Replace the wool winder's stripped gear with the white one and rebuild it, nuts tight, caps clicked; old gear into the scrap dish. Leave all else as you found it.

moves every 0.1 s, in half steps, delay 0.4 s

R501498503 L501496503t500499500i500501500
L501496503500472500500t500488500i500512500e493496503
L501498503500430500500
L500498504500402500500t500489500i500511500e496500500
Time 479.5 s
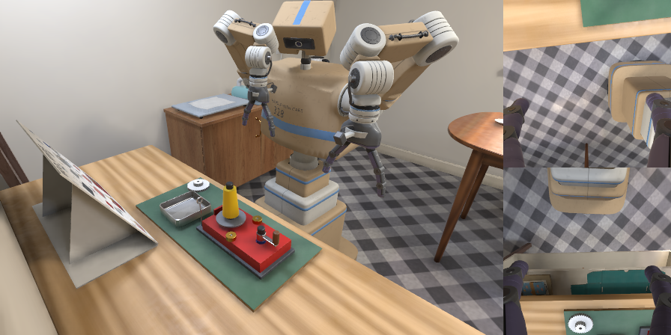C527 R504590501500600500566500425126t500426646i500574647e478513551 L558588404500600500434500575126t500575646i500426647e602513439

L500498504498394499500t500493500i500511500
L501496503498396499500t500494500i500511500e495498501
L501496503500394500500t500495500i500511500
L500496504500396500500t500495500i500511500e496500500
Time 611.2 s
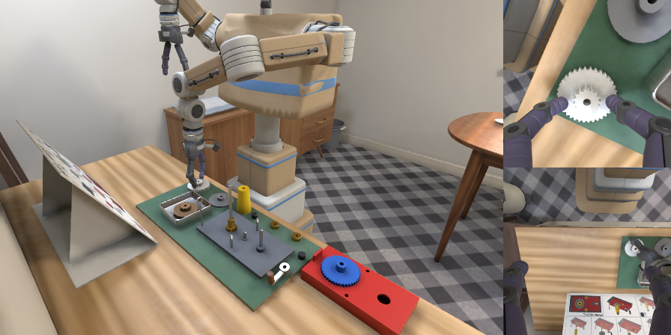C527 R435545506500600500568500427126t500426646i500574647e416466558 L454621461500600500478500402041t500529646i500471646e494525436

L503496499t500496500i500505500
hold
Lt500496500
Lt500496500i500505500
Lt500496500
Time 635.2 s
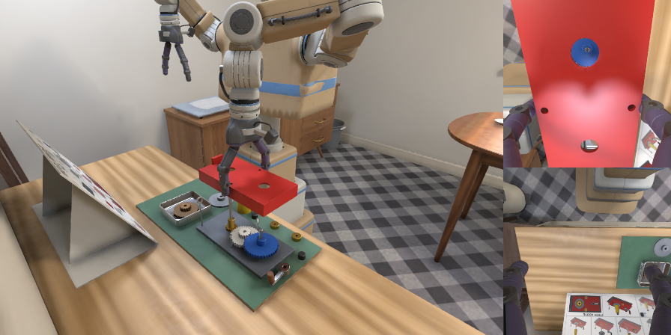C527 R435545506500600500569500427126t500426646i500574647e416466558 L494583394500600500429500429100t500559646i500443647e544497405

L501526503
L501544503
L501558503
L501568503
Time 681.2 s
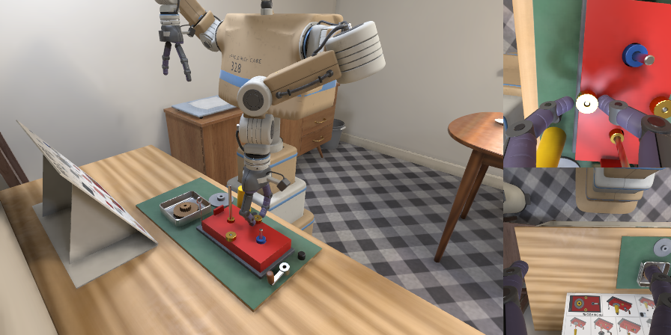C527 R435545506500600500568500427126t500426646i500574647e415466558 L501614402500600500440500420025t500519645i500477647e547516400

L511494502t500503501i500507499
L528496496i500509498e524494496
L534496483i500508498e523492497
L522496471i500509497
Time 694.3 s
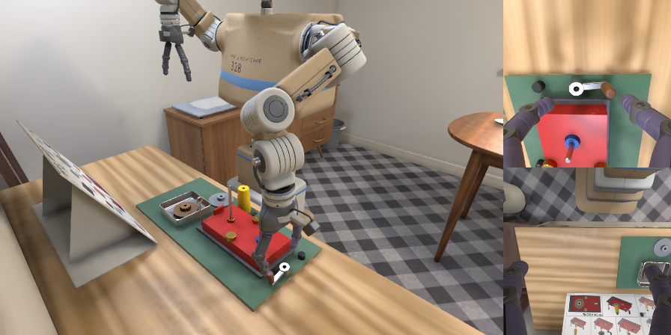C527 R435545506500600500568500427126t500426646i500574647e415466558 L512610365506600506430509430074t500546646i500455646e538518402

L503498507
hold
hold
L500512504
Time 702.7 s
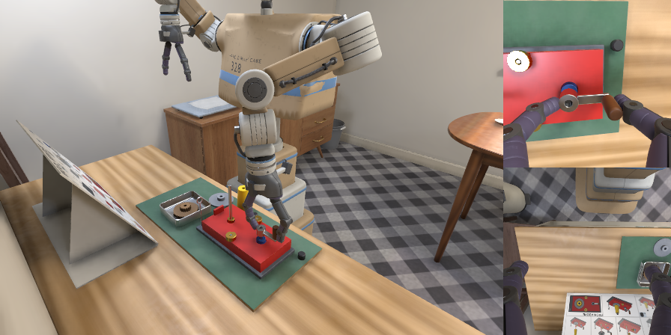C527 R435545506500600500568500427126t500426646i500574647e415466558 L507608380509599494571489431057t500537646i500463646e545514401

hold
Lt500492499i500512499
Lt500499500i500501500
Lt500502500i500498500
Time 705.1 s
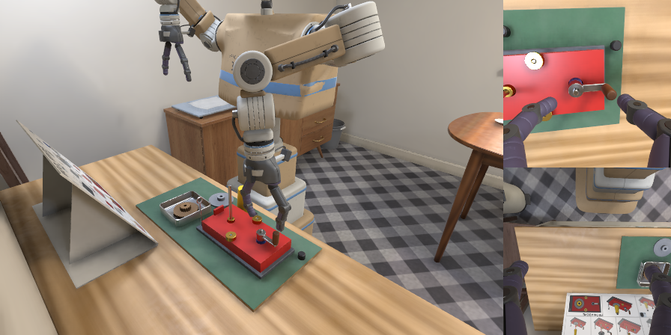C527 R435545506500600500569500427126t500426646i500574647e415466558 L504600386508599494568490427055t500536646i500464647e545507402

L451508592505524503500t500497500i500504500
L451510592505524503500t500487497i500518495
L453512593505524503500t500499500i500502500
L454512591504522505500t500503501i500496501
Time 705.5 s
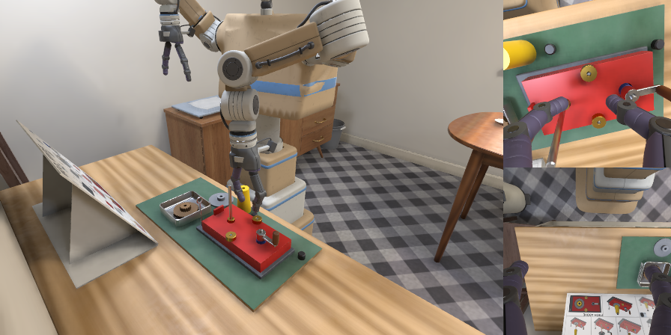C527 R435545506500600500568500427126t500426646i500574647e415466558 L493601405505600495554493416031t500525645i500477645e537507404

L454516591506522506500
L455520585505522503500e437516534
L464524567503518502500e446514531
L477524545503512502500
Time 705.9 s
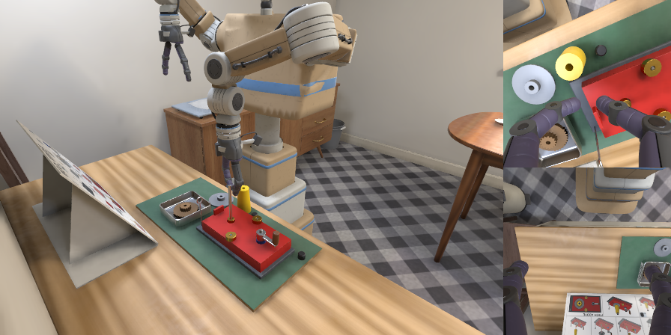C527 R435545506500600500568500427126t500426646i500574647e416466558 L483604425502600497539497408025t500522645i500481645e524510408

L491514523
L499504509501502503500
hold
hold
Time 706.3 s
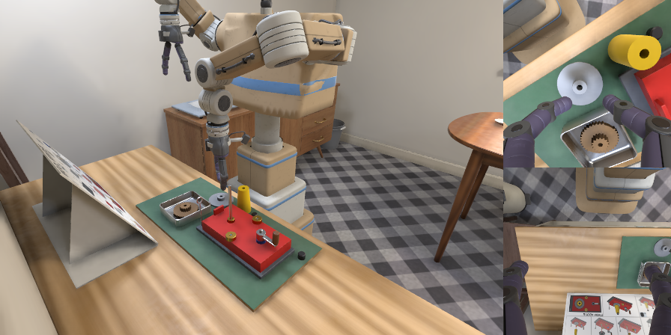C527 R435545506500600500569500427126t500426646i500574647e415466558 L475610439501600500526500403034t500526646i500475646e513513414

hold
hold
L501498498
L502498497
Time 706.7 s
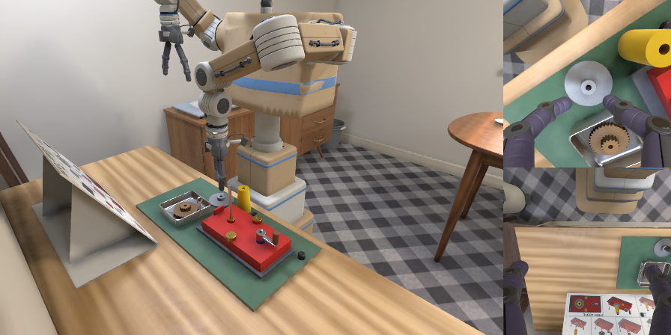C527 R435545506500600500568500427126t500426646i500574647e415466558 L474611441500600500525500403034t500526646i500475646e513514415

hold
hold
hold
L503510502
L503526502
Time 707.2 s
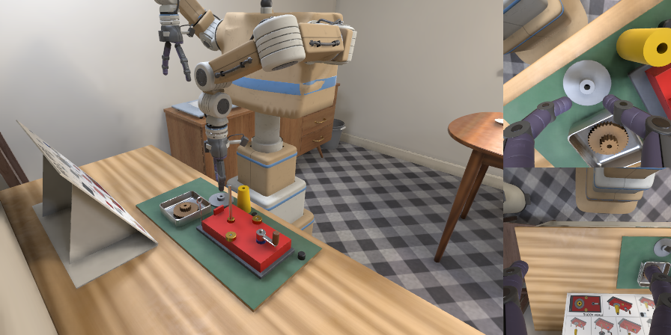C527 R435545506500600500568500427126t500426646i500574647e415466558 L474611440500600500525500403034t500526646i500475646e513514414

L503538502
L502544501498498499500
L501534503
L502522501
L502510501
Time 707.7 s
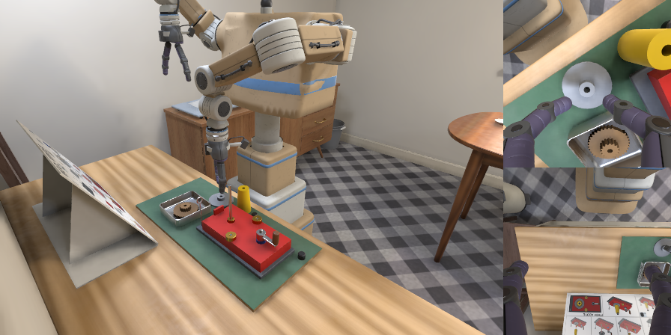C527 R435545506500600500568500427126t500426646i500574647e415466558 L475615440500600500525500403034t500526646i500475646e513518415

hold
hold
hold
hold
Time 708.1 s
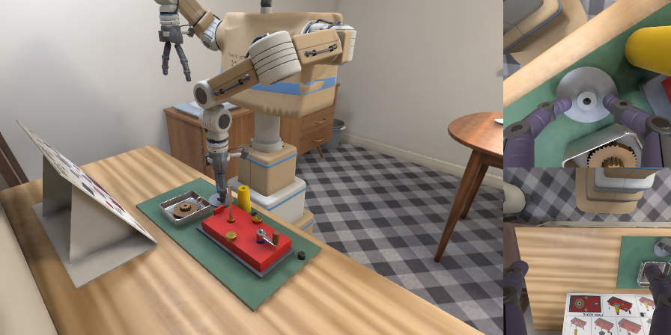C527 R435545506500600500568500427126t500426646i500574647e415466558 L475622440501600500526500404034t500526646i500475646e511522416

Lt500495500i500504500
hold
Lt500495500
Lt500495500i500504500
Lt500495500i500504500
Lt500495500
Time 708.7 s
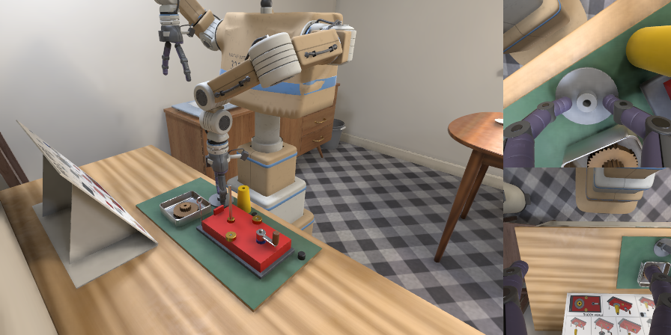C527 R435545506500600500568500427126t500426646i500574647e415466558 L475622440500600500526500403030t500523646i500477646e511522416

Lt500498499
Lt500495497i500508497
Lt500491496i500515495
Lt500490496i500516494
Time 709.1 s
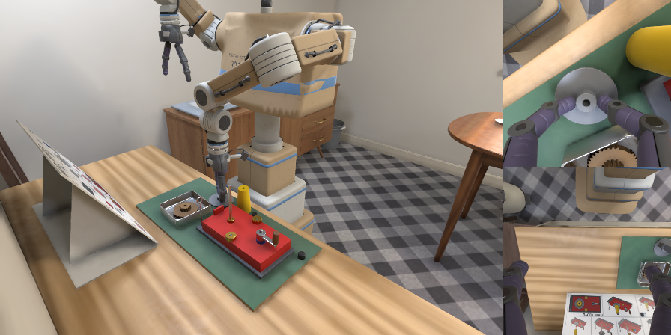C527 R435545506500600500568500427126t500426646i500574647e415466558 L475622440500600500526500403021t500518646i500480647e511522416

hold
Lt500490497
hold
hold
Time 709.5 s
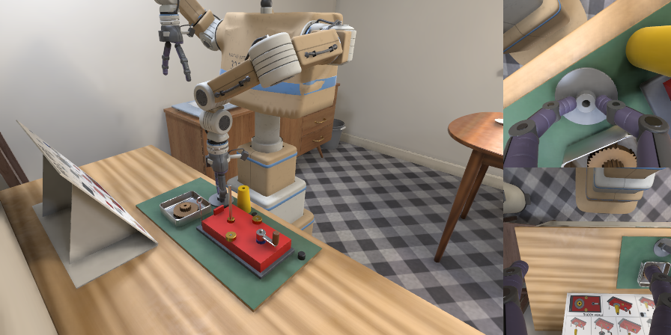C527 R435545506500600500568500427126t500426646i500574647e415466558 L475622440500600500526500403019t500517645i500482646e511522416

L502488501
L502476501
L502446497
L506418490
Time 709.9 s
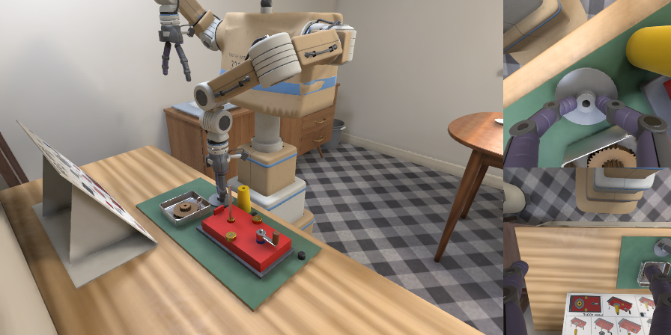C527 R435545506500600500568500427126t500426646i500574647e415466558 L475622440500600500526500403019t500517646i500482646e511522416

L509404477
L513406463e536432487
L517414449
L520418437
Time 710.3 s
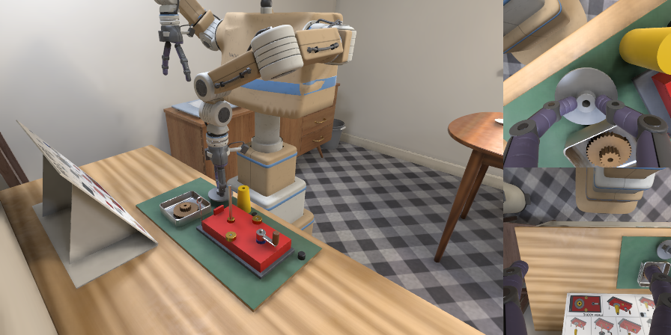C527 R435545506500600500568500427126t500426646i500574647e415466558 L475611439500600500526500403019t500517646i500482646e514515414

L523428427e551448489
L526438420501502498500e548450494
L526452415500502500500e544466494
L525466412e537482492
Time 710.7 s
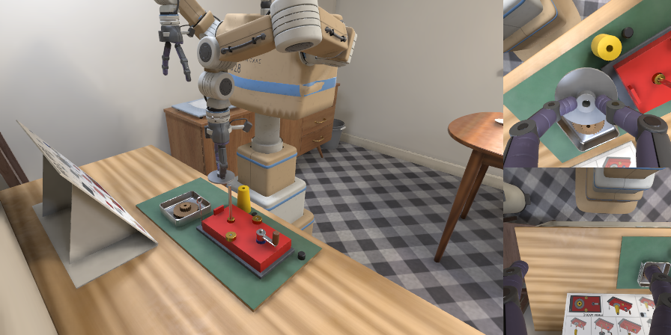C527 R435545506500600500568500427126t500426646i500574647e415466558 L478593428500600500526500403019t500517646i500482646e524502410

L522486429500500500500
L516500451
L508502475
hold
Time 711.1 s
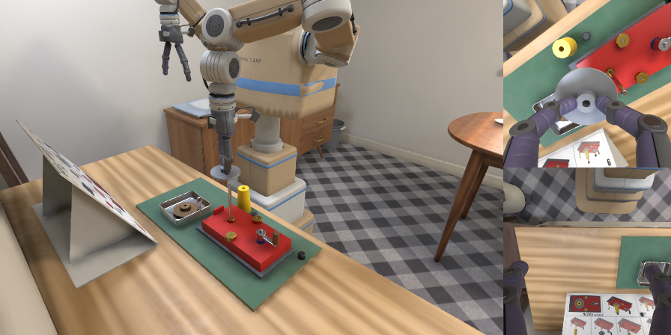C527 R435545506500600500568500427126t500426646i500574647e415466558 L483582409500600501525501403019t500517646i500482646e534494408

hold
L501498503
hold
L501506503498498499500
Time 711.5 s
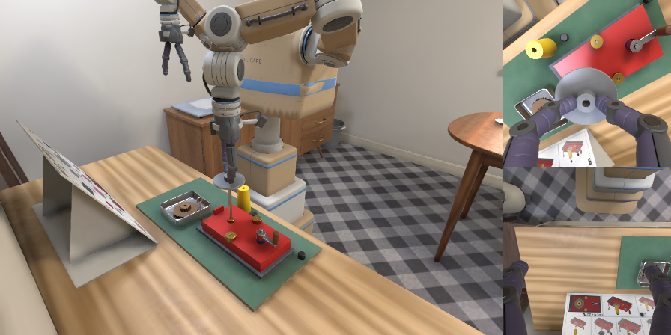C527 R435545506500600500568500427126t500426646i500574647e415466558 L485583402500600501525501403019t500517646i500482646e536495407

L500512504
L500512504
L501510503
L501510503
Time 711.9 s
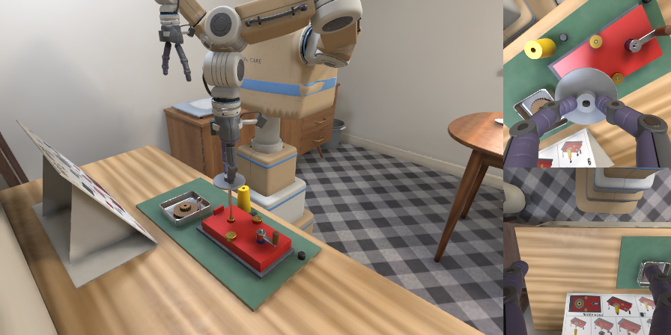C527 R435545506500600500568500427126t500426646i500574647e415466558 L485584402500600500526500403019t500517646i500482646e536495407

L501512503
L501524503
L503540502
L502554501
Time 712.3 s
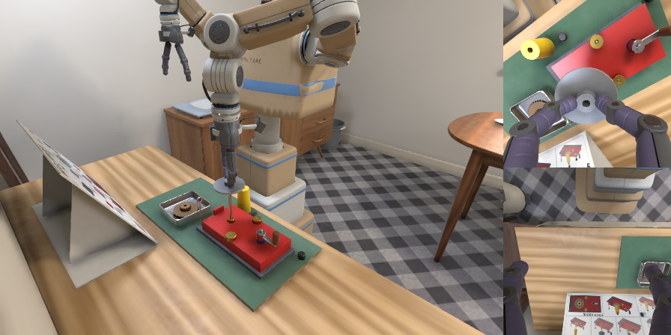C527 R435545506500600500568500427126t500426646i500574647e415466558 L485587402500600500526500403019t500517646i500482646e535497407

L501562503
L501562503
L501560503
L501544503
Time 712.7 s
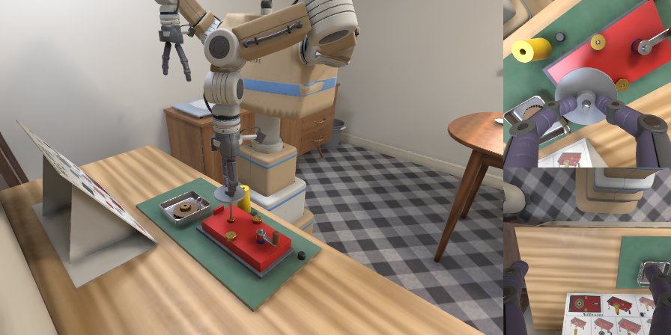C527 R435545506500600500568500427126t500426646i500574647e415466558 L485596402501600500526500403019t500517646i500482646e534502406

L503526502
L503510502
L501502503
hold
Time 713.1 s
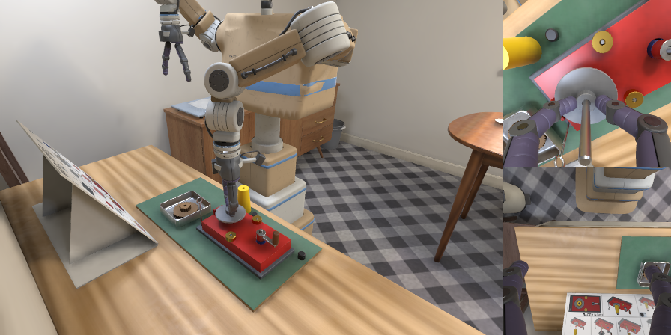C527 R435545506500600500568500427126t500426646i500574647e415466558 L485609402501600500526500403019t500517646i500482646e531510405

hold
Lt500492497i500511496
Lt500497499i500504499
Lt500501500i500499500
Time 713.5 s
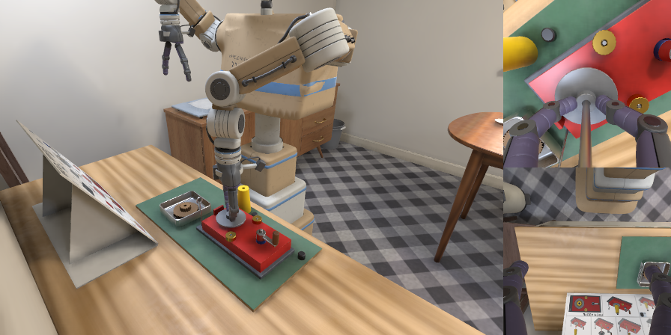C527 R435545506500600500568500427126t500426646i500574647e415466558 L485610402500600500526500403019t500517646i500482646e531512405

Lt500503500i500497500
Lt500505500i500495500
Lt500515500i500487500
Lt500512500i500490500
hold
Li500498500
hold
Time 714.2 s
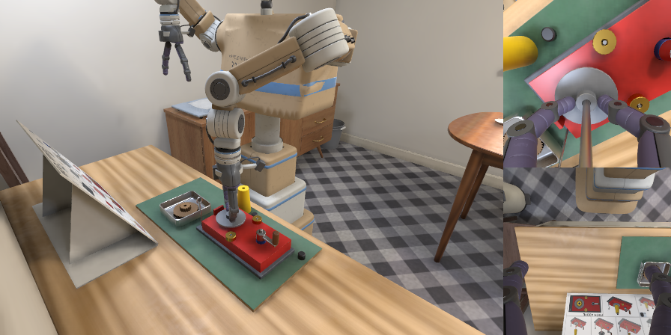C527 R435545506500600500568500427126t500426646i500574647e415466558 L485611402500600500526500403027t500521646i500477646e531512405

L502494501e496492502
L502484501
L501468503
L501438503
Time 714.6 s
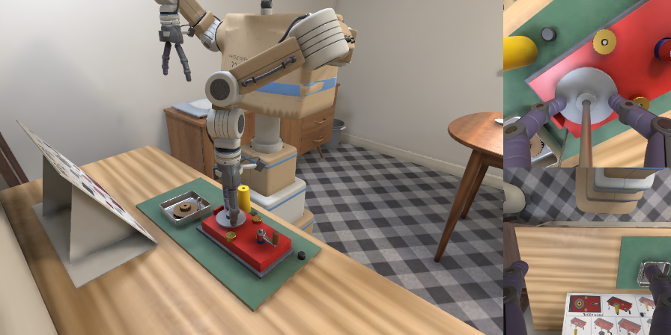C527 R435545506500600500568500427126t500426646i500574647e415466558 L485611402500600500526500403046t500532646i500469646e531512405

L501412503
L502404504
L503410507
L505436522
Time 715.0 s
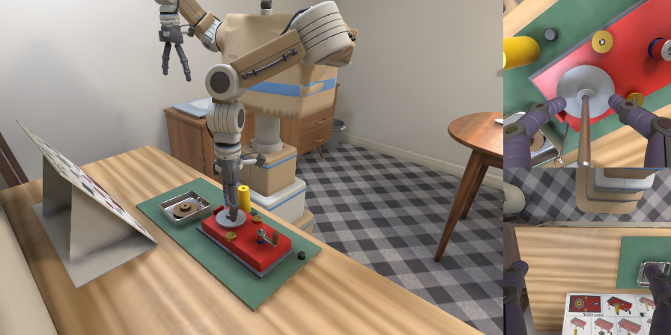C527 R435545506500600500568500427126t500426646i500574647e416466558 L485603402500600500526500403046t500532646i500469646e532506405

L512470542
L519504565e503498499
L523528582e498508496
L522546586e489520495
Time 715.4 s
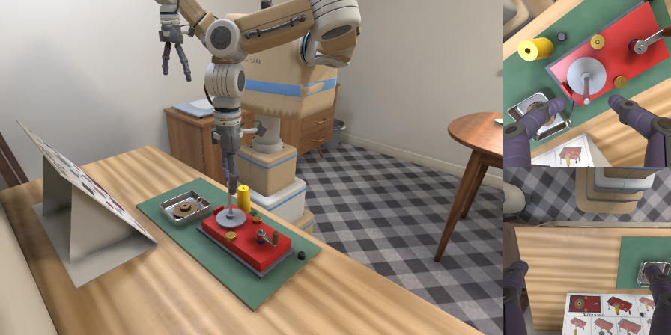C527 R435545506500600500568500427126t500426646i500574647e416466558 L485586404500600500526500403046t500532646i500469646e536497407

L522552576
L516550554
L511542535
L506522518
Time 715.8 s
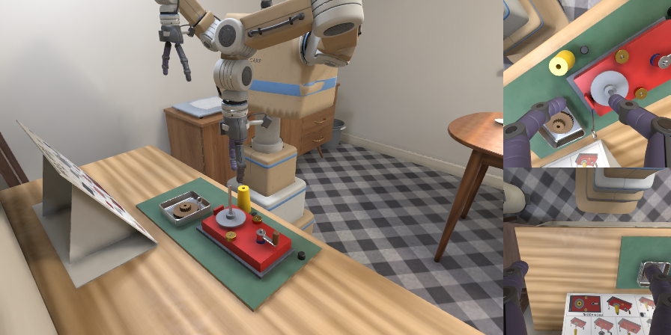C527 R435545506500600500569500427126t500426646i500574647e415466558 L490591420500600499526499403046t500532646i500469646e536498406

L503506507
hold
hold
L501512503
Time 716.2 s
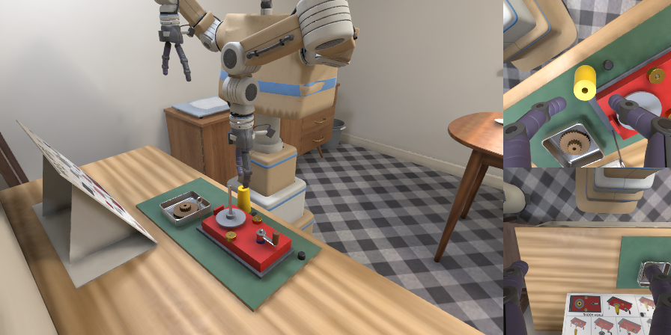C527 R435545506500600500568500427126t500426646i500574647e415466558 L492600428500600500526500403046t500532646i500469646e533504406

L501526503
L502538501
L502542501499502502500
L501534503
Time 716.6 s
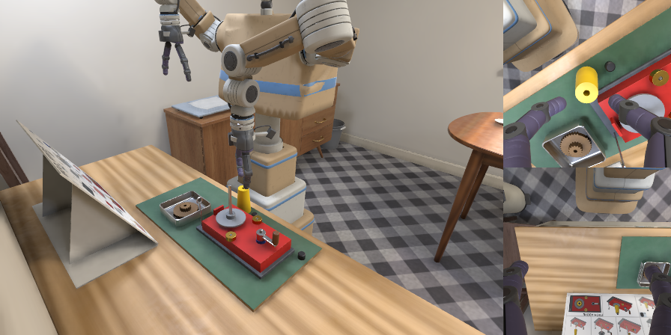C527 R435545506500600500568500427126t500426646i500574647e415466558 L492601428500600500526500403046t500532646i500469646e533504406

L501522503
L501510503
hold
hold
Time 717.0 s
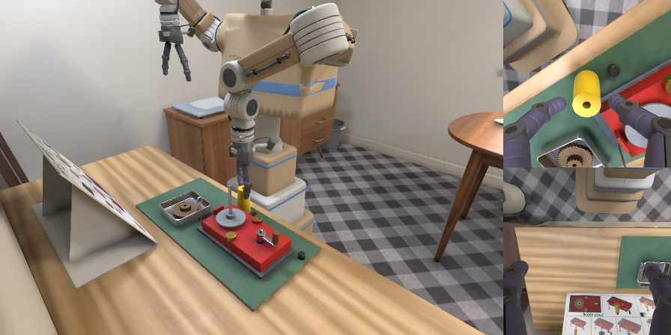C527 R435545506500600500568500427126t500426646i500574647e415466558 L492610428500600500525500403046t500532646i500469646e531511405

hold
hold
hold
L501496503
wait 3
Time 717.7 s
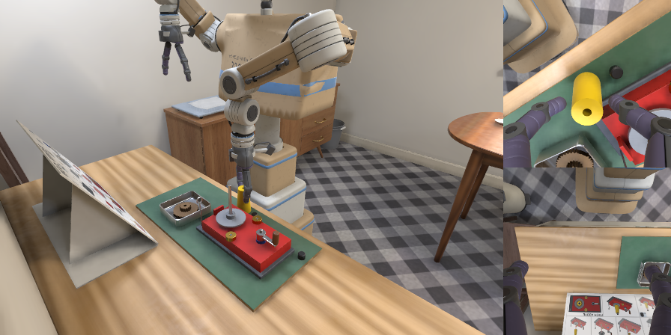C527 R435545506500600500568500427126t500426646i500574647e415466558 L492612428500600500525500403046t500532646i500469646e530512405

Lt500495500i500504500
hold
Lt500495500i500504500
Lt500495500i500504500
Lt500495500i500504500
Lt500495500i500504500
Lt500495500i500504500
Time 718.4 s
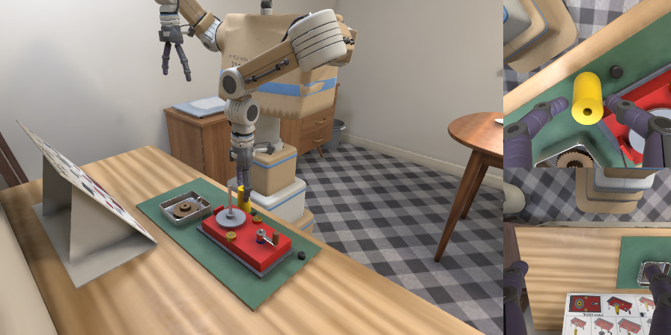C527 R435545506500600500568500427126t500426646i500574647e415466558 L492612428500600500525500403038t500527646i500472646e530512405

Lt500498499
Lt500494498i500510497
Lt500490496i500517494
Lt500488496i500517494
Lt500487496i500517495
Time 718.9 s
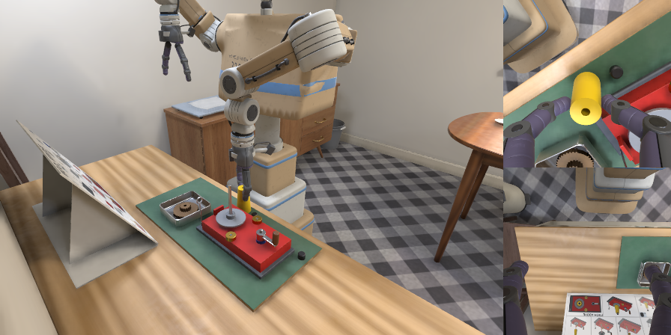C527 R435545506500600500568500427126t500426646i500574647e415466558 L492612428500600500525500403031t500523646i500475647e530512405

Lt500488496
hold
Li500518494
L501492503
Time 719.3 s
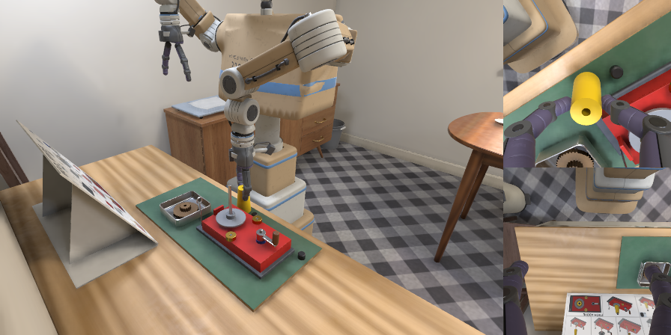C527 R435545506500600500568500427126t500426646i500574647e415466558 L492612428500600500525500403028t500522646i500477646e530512405

L501486503
L500462500
L500430496e518448501
L498406487e526436504
L494398480e529438506
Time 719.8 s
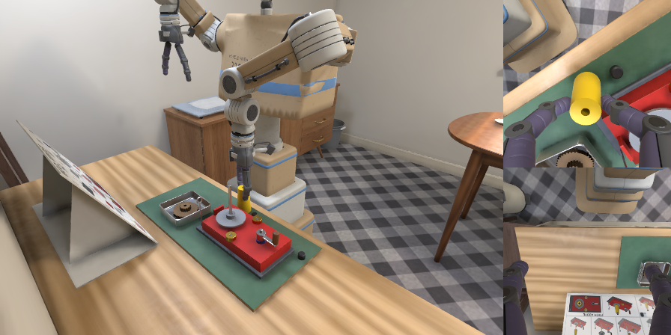C527 R435545506500600500568500427126t500426646i500574647e415466558 L492611428500600500525500403028t500521646i500477646e531511405

L489398465503498499500e529440510
L485406451
L483416436
L480430425501500498500e499462518
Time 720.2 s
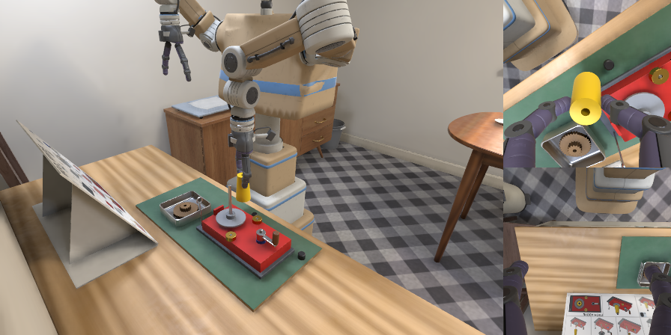C527 R435545506500600500568500427126t500426646i500574647e415466558 L491595426499600500525500403028t500521646i500477646e536499406

L481452428e486468519
L484480441500500500500e478488513
L488496462e482502506
L495500485e489504503
